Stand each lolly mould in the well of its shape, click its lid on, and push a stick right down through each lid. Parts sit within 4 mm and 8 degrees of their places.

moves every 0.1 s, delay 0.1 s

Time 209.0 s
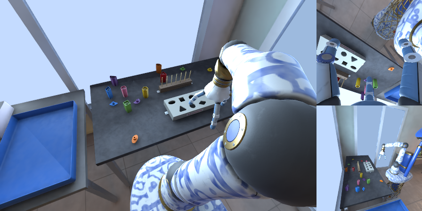C549 R557612340500600499411499455142t500418647i571541647m429541647e531534265

hold
R500498500
R500492500e500492500
R500484500e500483501
R500478500e500478500
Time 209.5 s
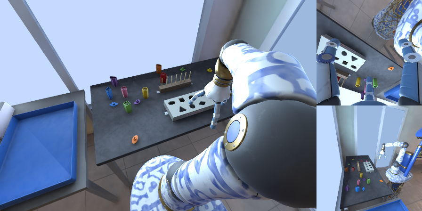C549 R557612340500600499411499455142t500418647i571541647m429541647e532534265

R500475500e500479499
R500475500e500480499
R500478500e500480500
R500480500e500480500
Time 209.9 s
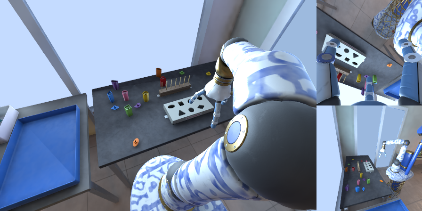C549 R557610340500600499411499455142t500418647i571541647m429541647e532534264

R500481500e500480500
R500480500e500480500
R500480500e500480500
R500481500e500480501
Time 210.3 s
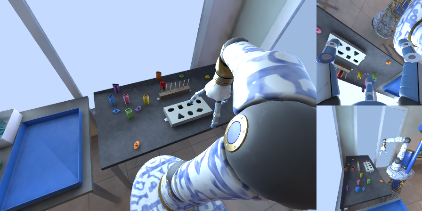C549 R557610340500600499411499455142t500418647i571541647m429541647e532534264

R500486500e500480502
R500493500e500486502
hold
hold
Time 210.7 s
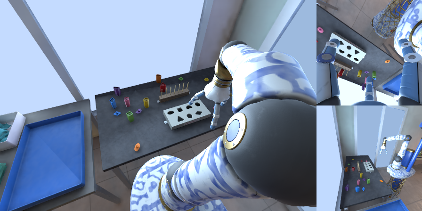C549 R557613340500600499411499455142t500418647i571541647m429541647e531534265

hold
hold
hold
B503500500
B510499500
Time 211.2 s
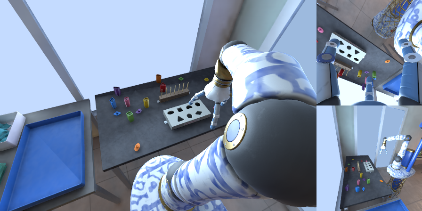C549 R557612340500600499411499455142t500418647i571541647m429541647e531534265

B520498500
B529497500
B535497500
B540496500
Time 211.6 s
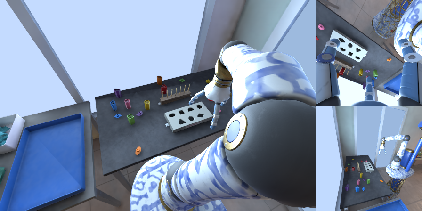C549 R557612340500600499411499455142t500418647i571541647m429541647e531534267

B543496499
B543496499
B541496500
B537496500
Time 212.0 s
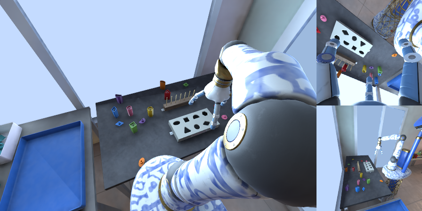C549 R557612340500600499411499455142t500418647i571541647m429541647e532534265

B531497500
B524498500
B515499500
hold
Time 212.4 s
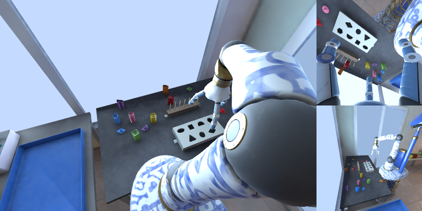C549 R557612340500600499411499455142t500418647i571541647m429541647e532534265

hold
hold
hold
hold
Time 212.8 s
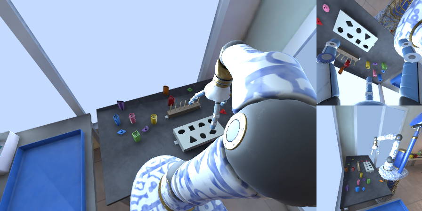C549 R557612340500600499411499455142t500418647i571541647m429541647e532534265

R498501502
R490504510500501498500
R473512524501503496500
R453522537502505495500
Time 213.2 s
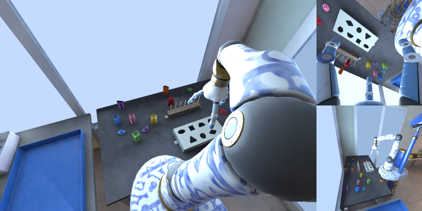C549 R553614344502600499410501456142t500418647i571541647m429541647e530533269

R432534543503507495500
R414547540503508497500
R399558528503509500500
R394564509503509502500e465510544
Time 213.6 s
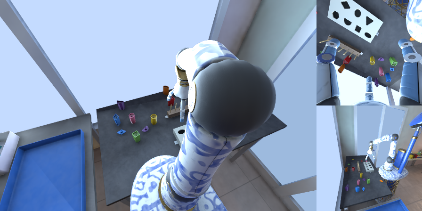C549 R522631361509600502406509467142t500418647i571541647m429541647e517534290

R398565490501509505500e467513539
R409560475499509507500e468514533
R428548470498508507500e473513524
R450534472498506506500e482510516
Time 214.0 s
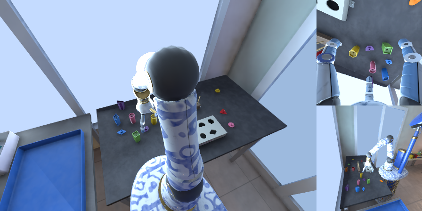C549 R480658356505600501402505480142t500418647i571541647m429541647e503540304

R474518482499504504500
R491506493
R498501499
R500500500
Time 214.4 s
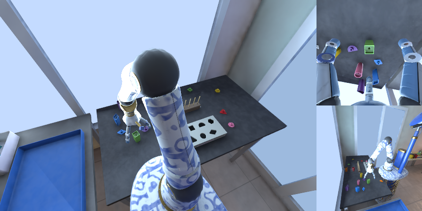C549 R470665351501600499401501485142t500418647i571541647m429541647e500542306

hold
R500500500t500504500i497498500m503498500
R500504500t500509500i492495500m508495500
R500507500t500512500i490494500m510494500
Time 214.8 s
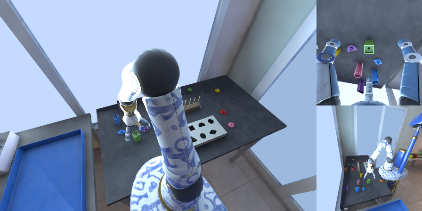C549 R470666351501600499401501485138t500423647i567538647m433538647e500542307

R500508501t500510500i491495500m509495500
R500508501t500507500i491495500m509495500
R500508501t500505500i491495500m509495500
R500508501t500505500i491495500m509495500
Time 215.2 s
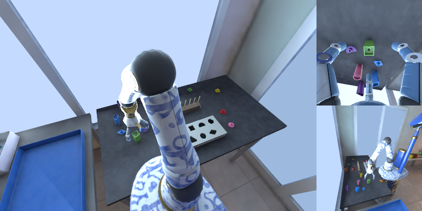C549 R470669351501600499401501485115t500434647i556532647m444532647e499543309

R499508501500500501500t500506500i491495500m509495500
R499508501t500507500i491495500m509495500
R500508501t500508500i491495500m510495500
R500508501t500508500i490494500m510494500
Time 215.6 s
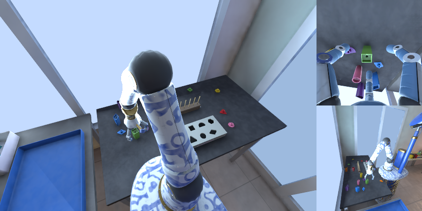C549 R469673351500600499401500485090t500443647i544525647m456525647e497545312

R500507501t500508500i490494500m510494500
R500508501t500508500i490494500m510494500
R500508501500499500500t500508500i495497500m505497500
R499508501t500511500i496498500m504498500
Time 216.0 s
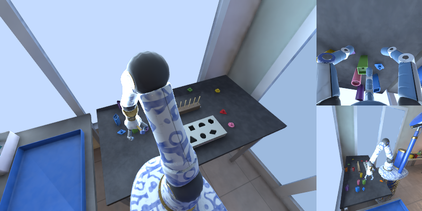C549 R469677352500600499401500484066t500453647i533519647m467519647e496547314

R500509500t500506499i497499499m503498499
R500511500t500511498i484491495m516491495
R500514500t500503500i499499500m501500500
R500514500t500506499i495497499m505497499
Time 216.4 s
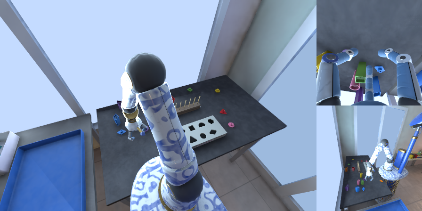C549 R469682352500600499401500484045t500464646i524514645m476514645e493550318

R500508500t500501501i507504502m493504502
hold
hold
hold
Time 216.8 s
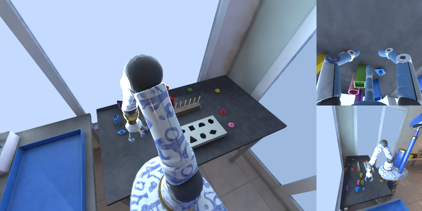C549 R469684352500600499401500484054t500465647i530518647m470518647e493551319

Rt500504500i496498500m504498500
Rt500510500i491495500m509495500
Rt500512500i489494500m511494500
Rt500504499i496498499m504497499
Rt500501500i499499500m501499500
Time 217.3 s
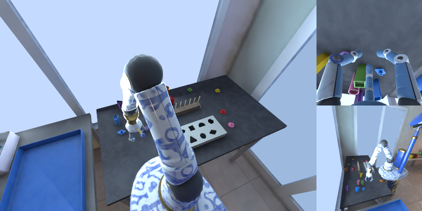C549 R469684352500600499401500484034t500475647i522513647m478513647e493551319

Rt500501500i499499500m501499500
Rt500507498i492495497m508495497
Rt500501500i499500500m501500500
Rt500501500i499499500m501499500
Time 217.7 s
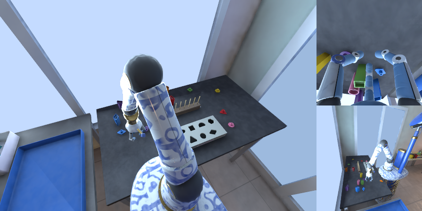C549 R469684352500600499401500484026t500479646i518510645m482510645e493551319

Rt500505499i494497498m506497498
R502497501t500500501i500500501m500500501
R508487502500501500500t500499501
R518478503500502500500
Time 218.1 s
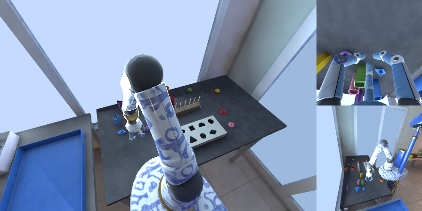C549 R470683352500600499401500484023t500480646i517510646m484510646e495550318

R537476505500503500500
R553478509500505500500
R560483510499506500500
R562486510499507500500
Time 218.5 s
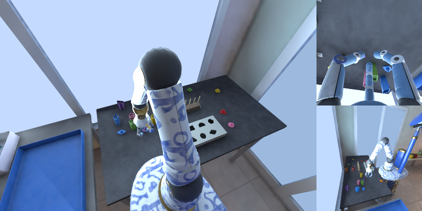C549 R488673355499600499401499490027t500478647i519511647m482511647e508543313

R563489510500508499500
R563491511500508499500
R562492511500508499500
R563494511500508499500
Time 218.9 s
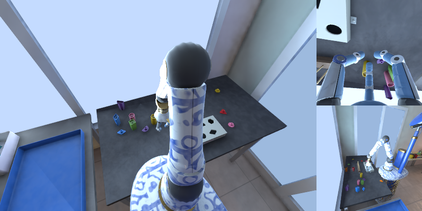C549 R515668359499600499400499502027t500478647i519511647m482511647e520541311

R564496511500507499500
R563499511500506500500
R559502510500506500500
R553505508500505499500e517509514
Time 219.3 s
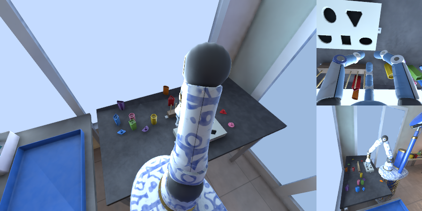C549 R543667363498600499401498512027t500478647i519511647m482511647e531543314

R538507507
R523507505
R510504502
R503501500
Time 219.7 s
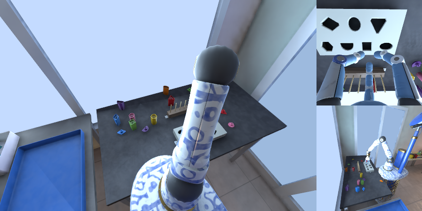C549 R558670366498600499401499515027t500478647i519511647m482511647e535546318

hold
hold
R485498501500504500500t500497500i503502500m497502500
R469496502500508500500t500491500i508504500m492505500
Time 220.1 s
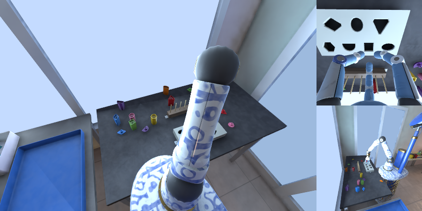C549 R557670365499600499401499516027t500478647i519511647m481511647e534546318

R453497503500514499500t500487500i511506500m488507500
R442499504499521500500i509505500
R436501504499526500500
R435502503500529500500
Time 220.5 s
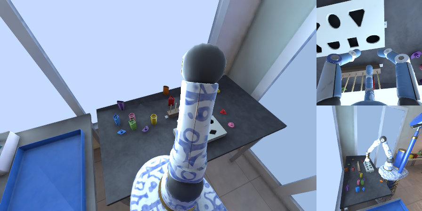C549 R536669367499600499409500541052t500466647i529517647m470517647e521544317

R435502503500531500500
R435503504500533500500
R436505504500533500500
R436505504500532501500
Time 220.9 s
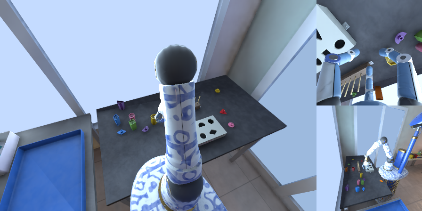C549 R510670369500600499433501574055t500465647i530517647m469518647e509545317

R436505504500530501500
R437506504500527500500
R439507504500524500500
R444507504500519501500
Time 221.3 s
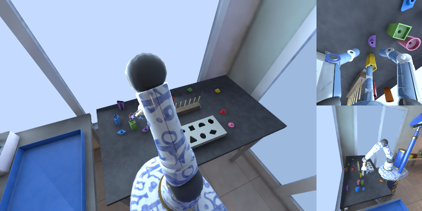C549 R479673371501600499477501597055t500465647i530518647m469518647e488552317

R457506503500511501500
R471505501500504501500
R486502501
hold
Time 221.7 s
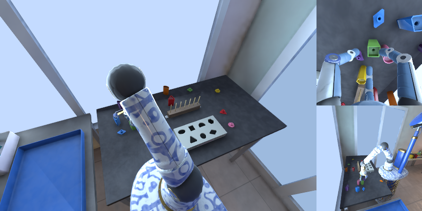C549 R462675373501600498491502600055t500465647i531518647m469518647e481557318

R501500500
hold
R500501500
R499509502501500500500
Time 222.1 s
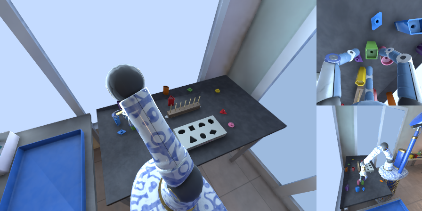C549 R462676373500600499491501600055t500465647i531518647m469518647e481557318

R498518504
R498520504
R500517502e492511505
R501509500e495506501
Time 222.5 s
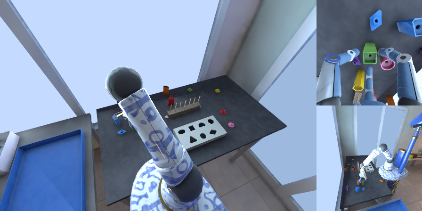C549 R461683374500600499491501600055t500465647i531518647m469518647e478562321

R500503499e499501500
hold
hold
Rt500503500i497498500m503498500
Rt500509500i492496500m508495500
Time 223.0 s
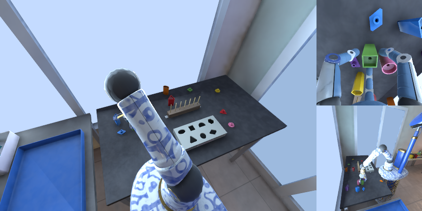C549 R461684374500600500491500600055t500465647i530517647m469518647e477562321

Rt500513500i489494500m511494500
Rt500503499i497498499m503498499
Rt500506498i492495497m508495497
Rt500510495i486491493m512493494
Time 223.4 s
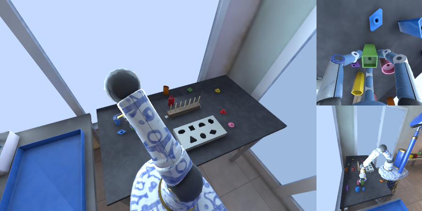C549 R461684374500600500491500600038t500473647i524515647m477513646e477562321

R501498500t500513495i484490492m515492493
R502487500t500510496i488491494m510495496
R505475500500501500500t500508497i491492496m507496497
R517465498500502500500
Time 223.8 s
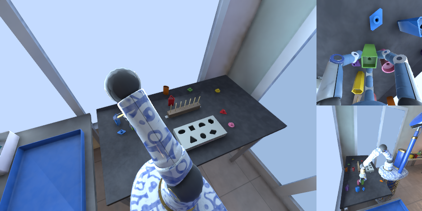C549 R462680374500600500491500600033t500474646i522514646m480511645e479559319

R531459498500502500500t500509496i489491495m508495496
R543463497500503500500t500511496i487490494m510494496
R551469496500504499500t500512495i486489493m511494494
R556476496500505499500m511494495
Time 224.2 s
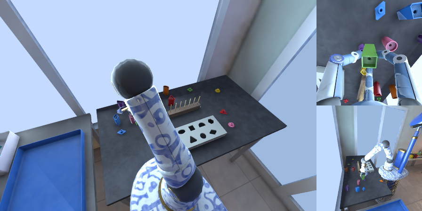C549 R476664373500600500495500600033t500474646i522514646m480511645e492547312

R558481496499505499500
R559486496499505499500
R559489496499505500500
R560493496499505500500
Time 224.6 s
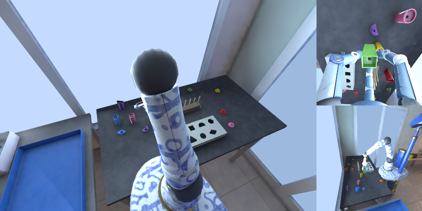C549 R502657370500600500503500600033t500474646i522513646m481511645e504541308

R560496496500505499500
R560500496500505499500
R560504496500504499500
R559509497500504499500i487488493m510493495
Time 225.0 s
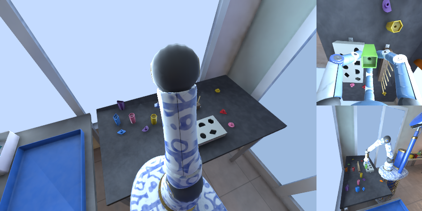C549 R528656368499600500510500599033t500474646i522513646m481511645e513541309

R557513496500504499500
R552519496500503499500
R544524497500502499500
R530523498
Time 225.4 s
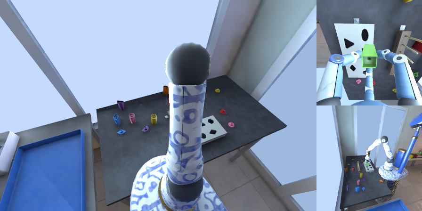C549 R552663366499600500515500599033t500474646i522513646m481511644e521545319

R517518499500501500500
R507509499
hold
hold
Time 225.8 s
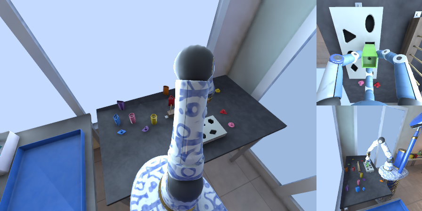C549 R558669366499600499516501599033t500474646i522513646m481511644e523548323

hold
R499508501500499499500
R498516502499498499500e497509513
R499522502e499512517
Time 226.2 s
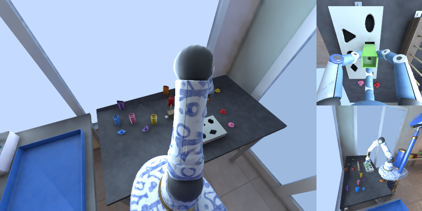C549 R558672366500600499515501599033t500474646i522513646m481511644e523550326

R500525501
R501523500i487487493
R500517499
R499509499
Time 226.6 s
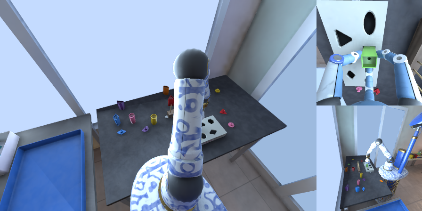C549 R558682367500600498514502599033t500474646i523513646m481511644e525555332

hold
R500500500
hold
Rt500509497i490491495m507495497
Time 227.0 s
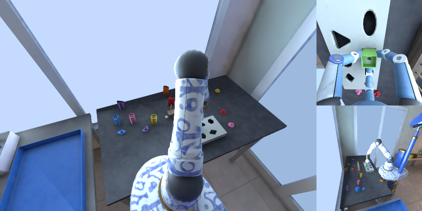C549 R558684367500600499514501599034t500473646i523513646m481511645e525555332

Rt500503499i496497499m502498499
R500499500t500499500i501500500m499500500
Rt500499500i501501500m499501500
Rt500499500i502501500m499501500
Rt500498500i502501500m498501500
R500498500t500495500i505502500m494504501
R500488500t500494500i505503500m493504501
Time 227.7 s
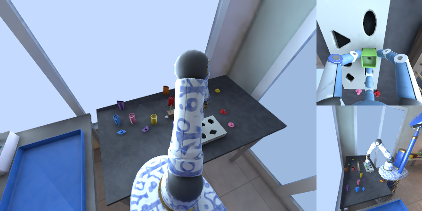C549 R558683367500600499514501599040t500471646i526514646m478512645e525555332

R497478501t500496500m494504501
R478479506500498500500m496503501
R459485511500496500500m497502501
R448489514500495500500
